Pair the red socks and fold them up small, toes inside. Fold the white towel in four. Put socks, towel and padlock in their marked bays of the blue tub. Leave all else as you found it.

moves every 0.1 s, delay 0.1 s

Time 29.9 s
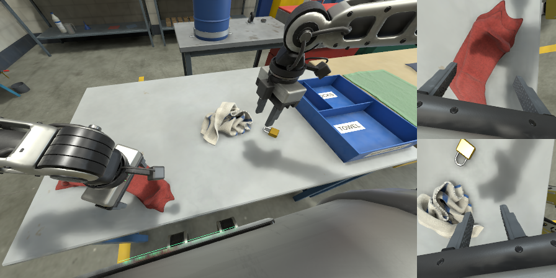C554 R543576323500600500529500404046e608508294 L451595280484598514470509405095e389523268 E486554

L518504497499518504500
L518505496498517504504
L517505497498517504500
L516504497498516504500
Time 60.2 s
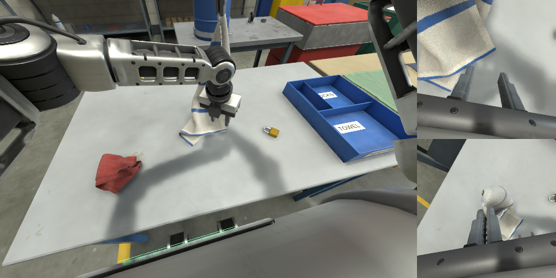C554 R511529385510595530587507451004e548495313 L512592335510598518589499455041e443524295 E486554

hold
hold
hold
hold
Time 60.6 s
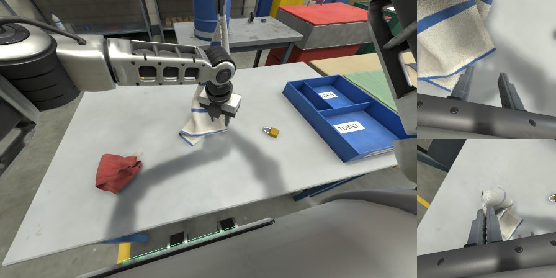C554 R511529385510595530587507451004e548495313 L512592335510598518589499455041e443524295 E486554

hold
hold
hold
hold
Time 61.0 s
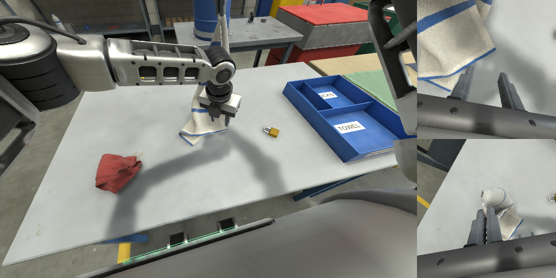C554 R511529385510595530587507451004e548495313 L512592335510598518589499455041e443524295 E486554

hold
hold
hold
hold
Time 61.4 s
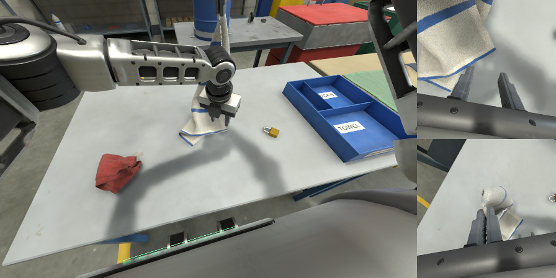C554 R511529385510595530587507451004e548495313 L512592335510598518589499455041e443524295 E486554

L503508504499501502500
L506517509497503504500
R501500500 L509527515495505506500
L510531519495506507500
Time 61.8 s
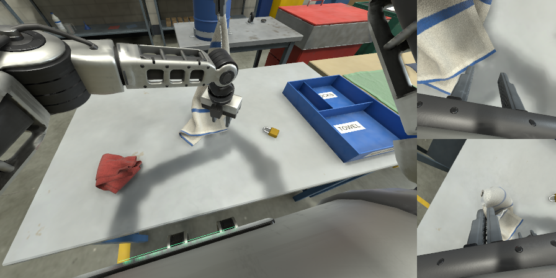C554 R511529385510595530587507451004e548495313 L513595337508598516589501454041e447526295 E486554

L508528514496505506500
L505522508498503504500
L504517506499502502500e517527492
L502517503e510537492
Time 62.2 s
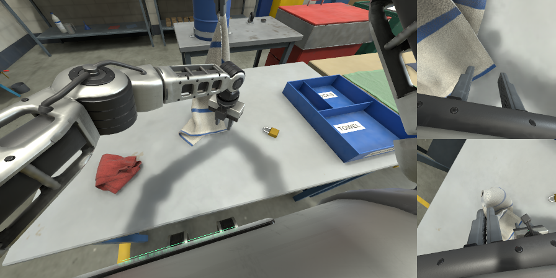C554 R511529385510595530587507451004e549495313 L516607342500600509585505448041e462536293 E486554

L498516501500500501490e504533492
L496510501e500518496
L497504502500500500482e499506498
L496501503
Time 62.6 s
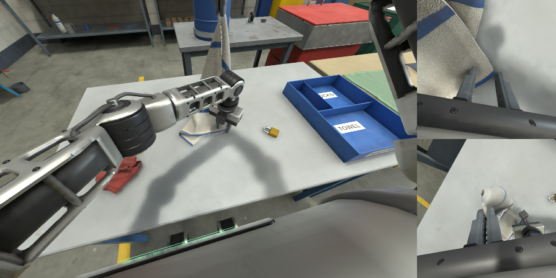C554 R511529385510595530587506451004e549495313 L517613343499600509584505447031e465548290 E486554

L496501503500500500490
L496501503
L496501502500500500494
L495501503500500500494
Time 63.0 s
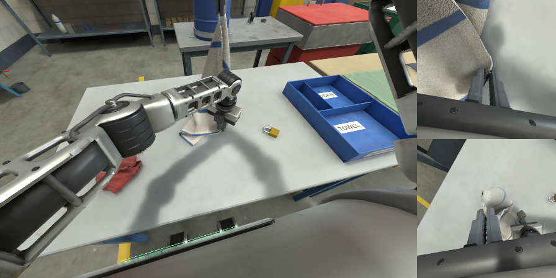C554 R511529385510595530587507451004e549495313 L515613345499600509584505447004e464548290 E486554

L495501503
hold
L498501501
hold
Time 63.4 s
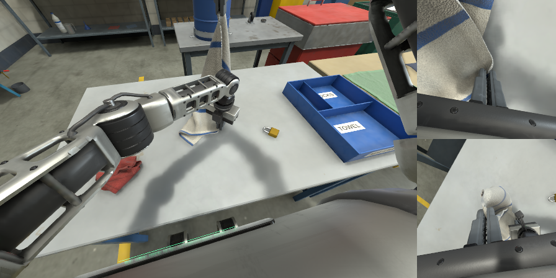C554 R511529385510595530587507451004e549495313 L514613345499600509584505446004e463548290 E486554

hold
hold
hold
hold
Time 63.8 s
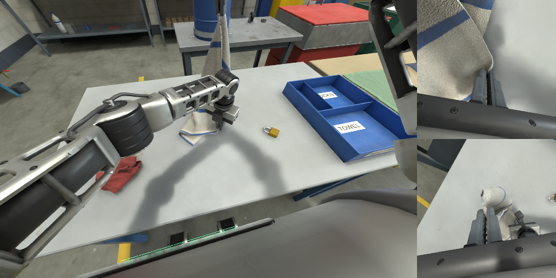C554 R511529385510595530587507451004e549495313 L513613345499600509584505446004e463548290 E486554

hold
hold
R503501496499502502500 L494495498500501499500
R506501492498504505500 L488487495500504497500
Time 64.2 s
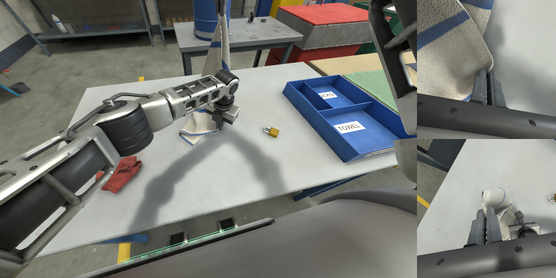C554 R511529385510595530587507451004e550494313 L513613345499600509584505446004e461548291 E486554

R510502486497506508500 L481476492501507495500
R513503480495508510500 L476467489501510494500
R516502476494510512500e542496494 L471462487501511493500
R517502475493510513500e542497492 L470461486501512492500
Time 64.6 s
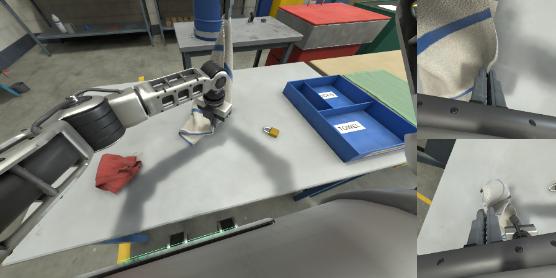C554 R516530378501597524580514441004e565493311 L505602342508599510578500437004e440546292 E486554

R517503475493510513500 L469460485502512493500
R517503476492511512500 L470460485502512493500
R517502476491511512500 L470460486502512493500
R517502476491511511500 L469460486502512492500
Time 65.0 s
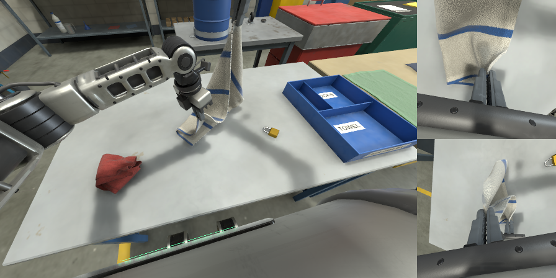C554 R522532369488598517568521430004e577494309 L493587336518598511567495426004e424543290 E486554

R517502476491511511500 L469460485503512492500e460488483
R517502476491511511500 L469459486504512493500
R517502476490510511500 L470459486504512493500
R518503476490510510500 L470460486504512493500
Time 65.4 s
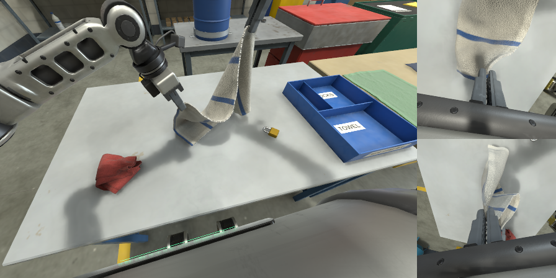C554 R530533357471596506550521416004e595499302 L478568330532594511551493414004e404538281 E486554

R517502476489510510500 L470460486504511493500
R517501476489510510500 L469460486505511493500
R517502476488510510500 L469460486505511493500
R517502476488510509500 L470461486505511493500
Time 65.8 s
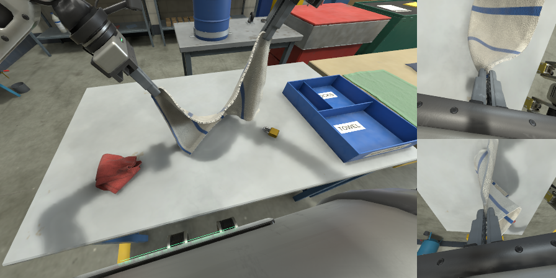C554 R537533348459591498537515408004e604504297 L467553324543590511537494407004e395535275 E486554

R518502476489509509500e523514479 L472465484506510492500
R518503476490507509500e522514477 L475470483506508491500
R517504477491505510500 L480481481505505491500
R516505480493503510500 L486492480503503491500
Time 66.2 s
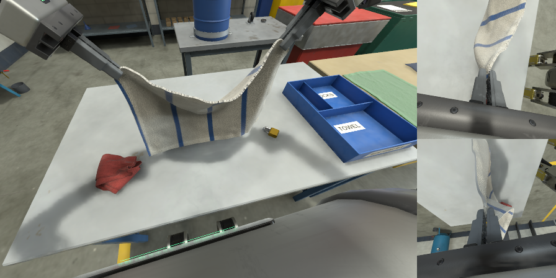C554 R544534338446584490523504403004e614511288 L455538318555583512523499403004e387534266 E486554

R513504485496501509500 L492499482502502491500
R509504489498500507500 L496502486501501493500
R505502494 L498502493
R502501498 L499501498500500499500
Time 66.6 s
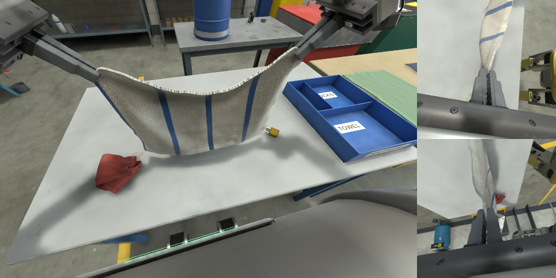C554 R549536331435575487521500402004e620518280 L451536310565575513520500402004e381537256 E486554

R500500500
hold
hold
hold
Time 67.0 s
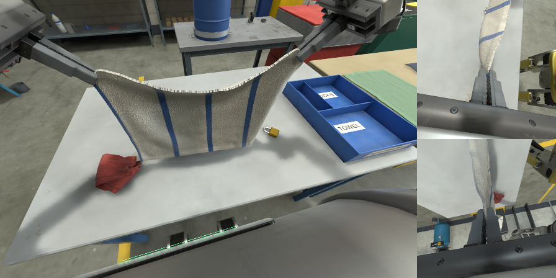C554 R550536330435575486521500402004e621518279 L450536310566574513520500402004e381538255 E486554

hold
hold
hold
hold
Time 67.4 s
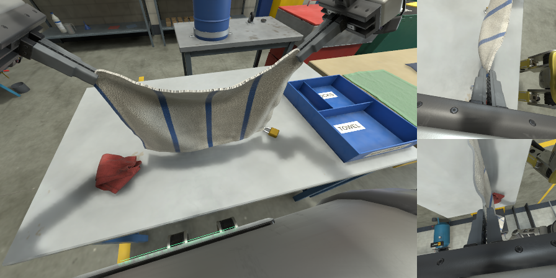C554 R550536330435575486521500402004e621518279 L450536310565574513520500402004e381538255 E486554

hold
hold
hold
hold
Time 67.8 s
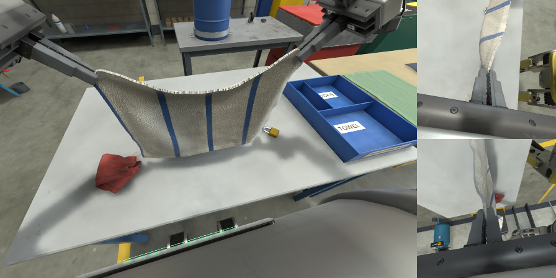C554 R550536330435575486521500402004e621518279 L450536310565574513520500402004e381538255 E486554

hold
hold
hold
hold
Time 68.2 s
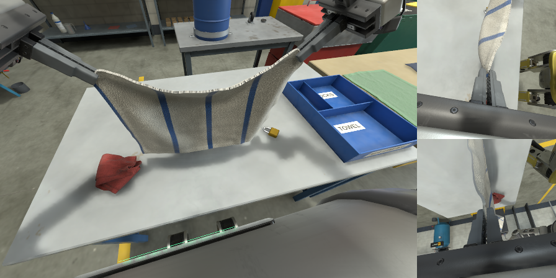C554 R550536330435575486521500402004e621518279 L450536310565574513520500402004e381538255 E486554

hold
hold
hold
hold
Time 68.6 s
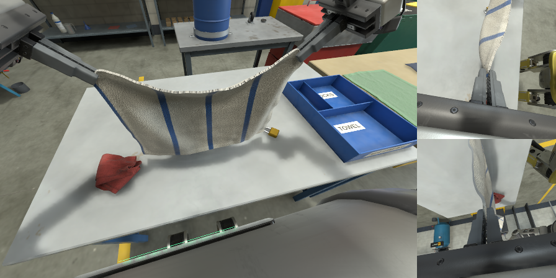C554 R550536330435575486521500402004e621518279 L450536310565574513520500402004e381538255 E486554

hold
hold
hold
hold
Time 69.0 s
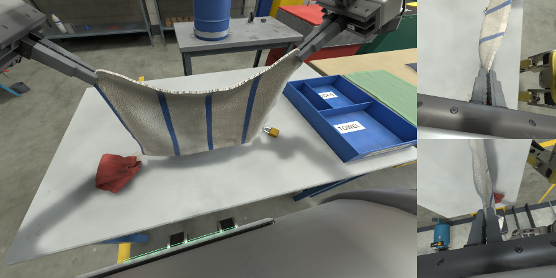C554 R550536330435575486521500402004e621518279 L450536310565574513520500402004e381538255 E486554

hold
hold
hold
hold
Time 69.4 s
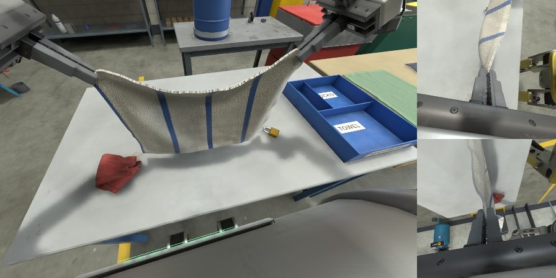C554 R550536330435575486521500402004e621518279 L450536310565574513520500402004e381538255 E486554

hold
hold
hold
hold
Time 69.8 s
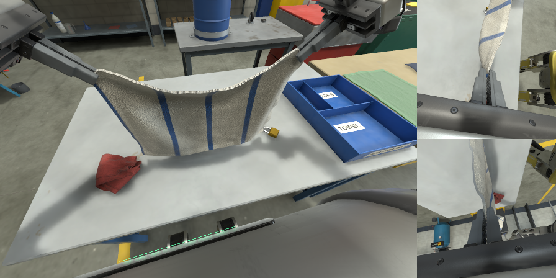C554 R550536330435575486521500402004e621518279 L450536310565574513520500402004e381538255 E486554

hold
hold
hold
hold
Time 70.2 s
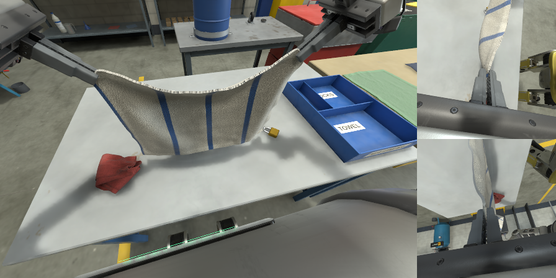C554 R550536330435575486521500402004e621518279 L450536310565574513520500402004e381538255 E486554

hold
hold
hold
hold
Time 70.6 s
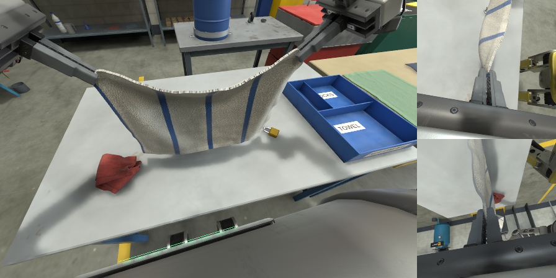C554 R550536330435575486521500402004e621518279 L450536310565574513520500402004e381538255 E486554

hold
hold
hold
hold
R504504505 L495504504
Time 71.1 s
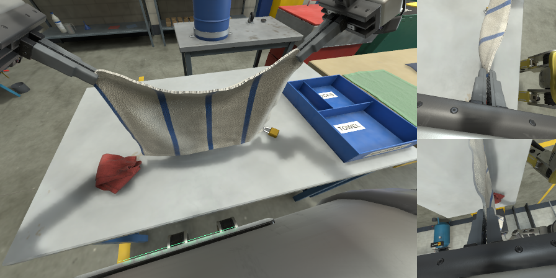C554 R550536330435575486521500402004e621518279 L450536310565574513520500402004e381538255 E486554

R508508512 L490508508
R505512520 L489512516
R499513526500501500500 L491514524e504502507
R494514534501501500500 L491514534501499500500
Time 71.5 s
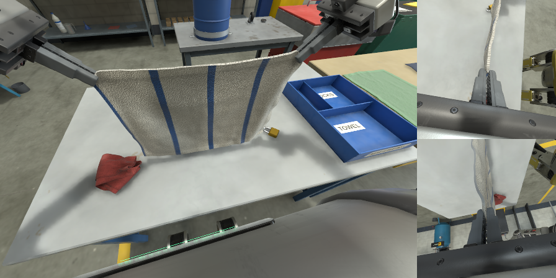C554 R552540336435574486521500402004e619517283 L447540315566574513520500402004e382539256 E486554

R492514539502502500500 L490513539502499501500
R491514543503502500500 L490514543503499501500
R491514544503502500500e476491528 L491514544503499501500
R491515544504502499500 L491516544503498503500
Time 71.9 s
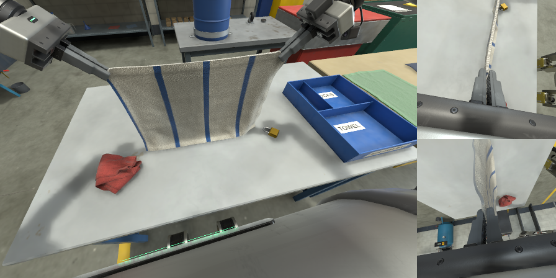C554 R548546353434575489519503402004e610514294 L443546331565574516521502402004e387540265 E486554

R491518543505502497500 L490518543504498505500
R492522542505502495500 L490522541504498507500
R492525540506502493500 L491526540503498509500
R492528537507503492500 L492528538503497511500
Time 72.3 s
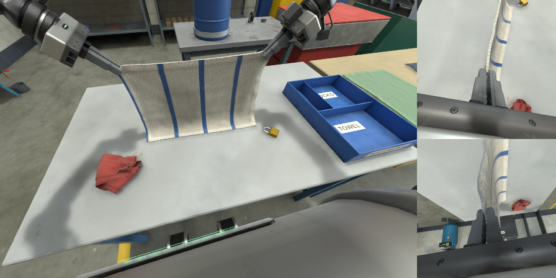C554 R545553369437577494518507402004e601514303 L440553347560577520522507403004e393540272 E486554

R493530535508503492500 L492529535503497511500
R494530532508503492500 L492530532504497510500
R494530530507503492500 L493530530504497510500
R495529527507503493500 L494530527504498510500
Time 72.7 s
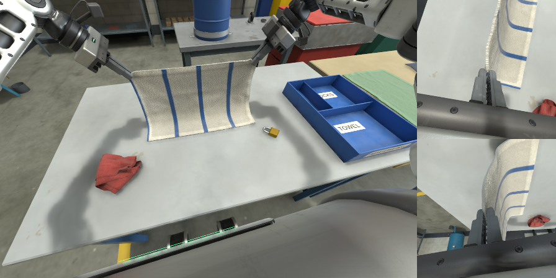C554 R542565384446584504516515402004e589517312 L437565362548584525524514404004e402539280 E486554

R496528525507502494500 L494528525504498509500
R497523519505502495500 L495523519503498507500
R497516513504502496500 L496516513502498505500
R499508507 L498508507
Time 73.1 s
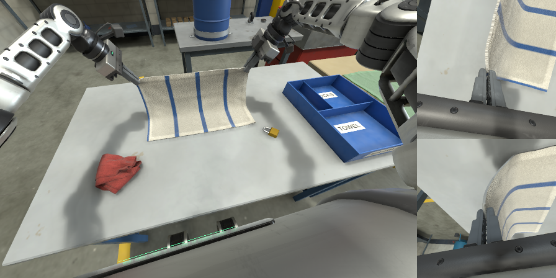C554 R540578394455588513515522404004e578523317 L435578373536588530524522406004e411540285 E486554

hold
hold
hold
hold
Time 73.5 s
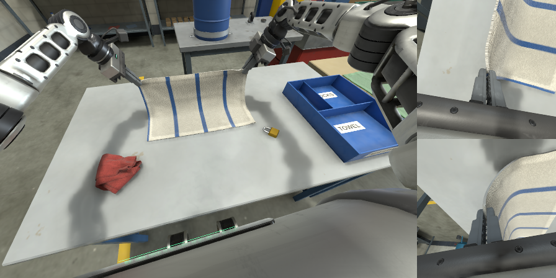C554 R540579396456589515515523404004e578523317 L434579374535588531525523406004e412540286 E486554

hold
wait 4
R501500500 L500500499
R502501494502500500500 L501501493502500501500e486504491
R504503485504501500500 L502503484503499502500e475510483
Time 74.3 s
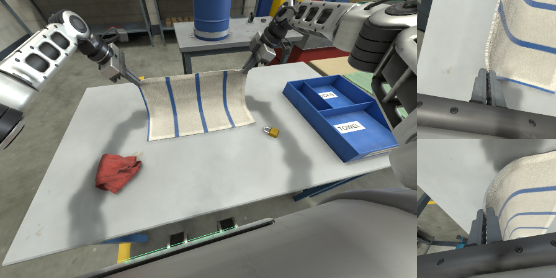C554 R540579395456588515515523404004e580523316 L435579374535588531525524406004e410540284 E486554

R507504474506501500500e542486479 L505505474505499502500e467514474
R508506467506502500500 L507507467506499503500
R509511462507502500500 L508511462507498503500
R509515460508502500500 L508515459507498503500
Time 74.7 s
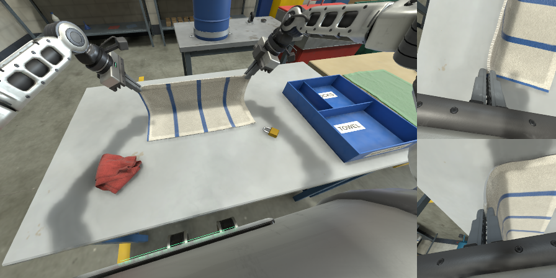C554 R542582384457587523513531406004e598518306 L437581363531587539525532409004e396547272 E486554

R509519460508502500500 L508519459507498503500
R508521463508502500500e531511472 L508522462507498503500
R507524466508502500500e527517473 L508525465507499503500
R507526469508502500500e523518475 L507527467506499503500
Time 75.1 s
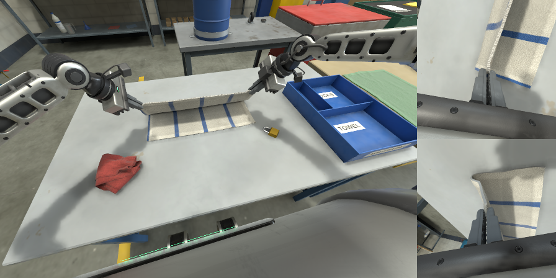C554 R546590368458584534510542410004e612522294 L440590346526583549527543413003e386553258 E486554

R506527472507501500500 L506526470505499502500
R505525476506501501500 L506525475505499502500
R504524482504501501500e508512489 L504525482504499502500
R503521489503501500500e504511493 L502522488503499501500e500509493
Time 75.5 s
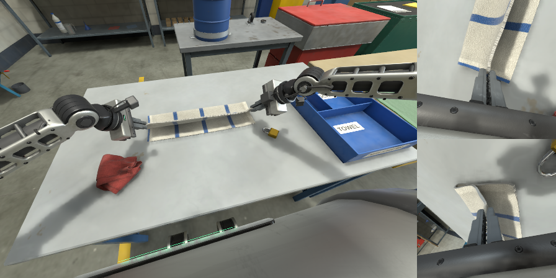C554 R547600358458580542509550414004e617527288 L442600336523580555526550417003e384556250 E486554

R502518493502500500500 L501518493e500508492
R501515495502500500510 L501515495502500500510e501506493
R501509497502500500500 L500509496
R501502498501500500514 L500501498501500500514
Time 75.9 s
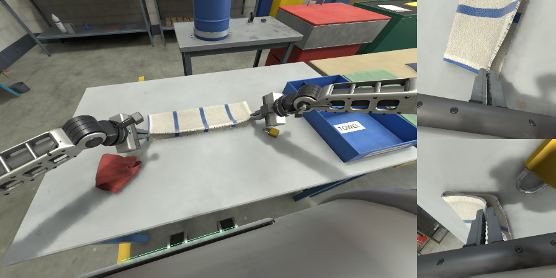C554 R548608354458579545508553415014e617529286 L443607332521578558527553419014e384560246 E486554

R500496498 L501496498
R500495498 L501495498
R501495495 L501495495
R503496489 L502496489
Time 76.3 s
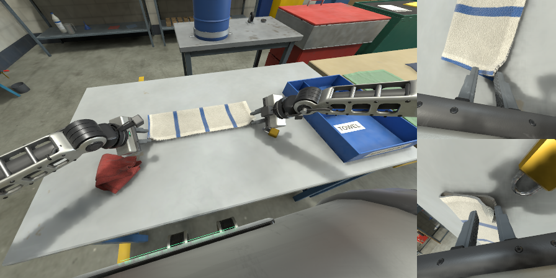C554 R548607353458578546508553416028e618530285 L443607331521578559527553420028e383559245 E486554

R503496485 L503497485
R503496485 L503497485
R502498490 L502498490
hold
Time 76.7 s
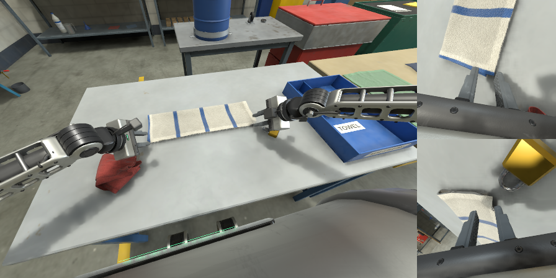C554 R549605348458578546508553416028e621530280 L444605325521578559527553420028e382558242 E486554

hold
R500496501498500498500 L500495501497500501500
R501490501495500496500 L499489501494500503500
R501482502492500492500 L497482500489499504500
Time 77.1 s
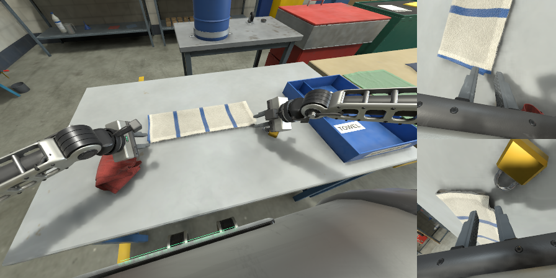C554 R550604347459580544509552415028e621529280 L444603324520580557526551418028e382557244 E486554

R501478502491498489503 L493478497486499504500
R499482503493494489500 L480478489487496504500
R498490504496489489500 L466483479489493504500
R497496505499486490500 L456487473491491504500
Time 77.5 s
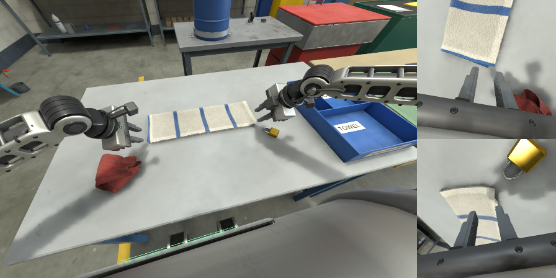C554 R550597348469589533521540411031e618526285 L438595321513590542527538411028e380550245 E486554

R497499506501484491504 L454489471492490503500
R497501506501484491500 L453489471493490503500
R497501506501484492500 L453489471494490503500
R497500506500484492500 L453490471494490504500
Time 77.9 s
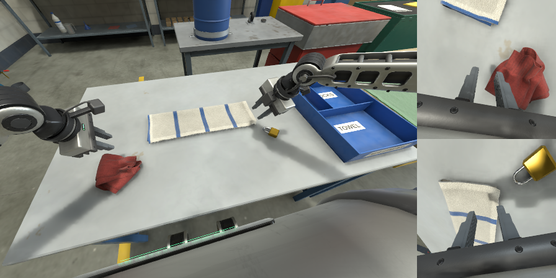C554 R549596350474593527543536417035e615525290 L421591311504594534537530412028e375544235 E486554

R497500506500484492504e488493514 L454490470494489504500
R496500506500484492500 L454490471494489504500
R497500506500483493503 L453490471494490504500
R497500506500483493500 L453490471495490505500
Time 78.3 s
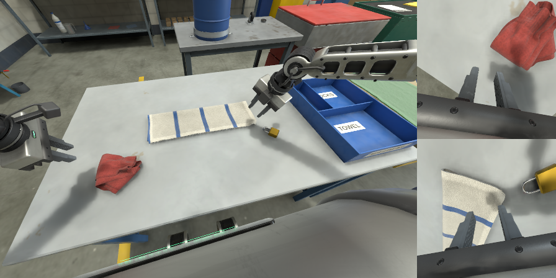C554 R547596353480595522565530430039e610522295 L401586298495596526549526416028e372535219 E486554

R497500506500484493500 L453489471495489505503
R497500506499484493500 L455489472495490505500
R497500506499483494504 L459490475496491504500
R497500506499483494500 L469493481497493504500
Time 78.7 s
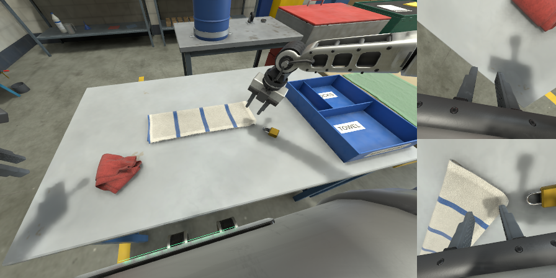C554 R546596356485598516585521451046e605521301 L379581285484597517560523423031e374526204 E486554

R497500505498483494500 L479495487498495503500
R497500506498483494500 L489498493
R497500506498483495505
R497500506498483495500
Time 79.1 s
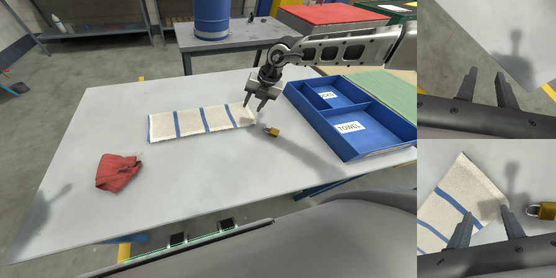C554 R545596358490599511595513471046e601521304 L372579280480597514564524427031e374524201 E486554

R497500506498483495500
R497500506498483495500e485496510
R497500506497483495504
R497499505497483496500
